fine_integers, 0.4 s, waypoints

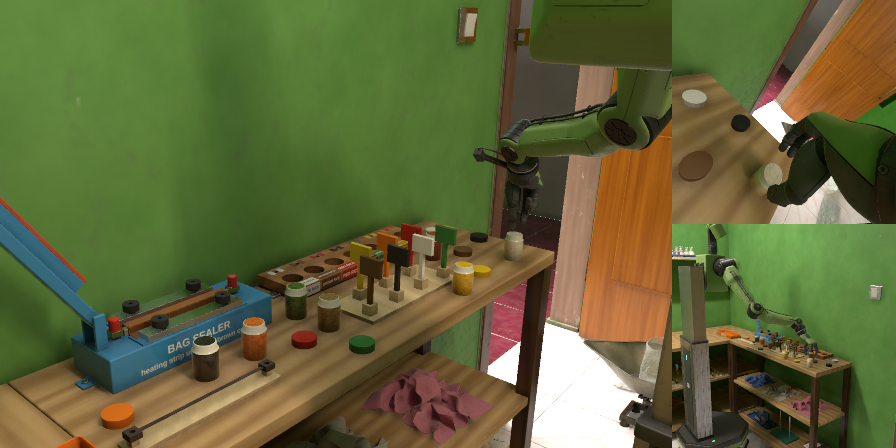R 458 -566 889, 1 0 -100, 29 -96 0, 50, tips 15 14 124, 24 79 125, 6 79 125, -10 40 67. Base. Camera -227 704 1320, 66 -68 -30, -71 -70 1
45800,-56553,88851,31062,4570,78,4986,1501,1446,12444,2378,7946,12519,597,7919,12493,-1014,3996,6653,0,0,0

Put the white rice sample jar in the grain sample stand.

45626,-56532,85790,30813,6181,-67,5030,1511,1407,12459,2375,7953,12516,599,7850,12491,-1012,3994,6579,-1,0,0
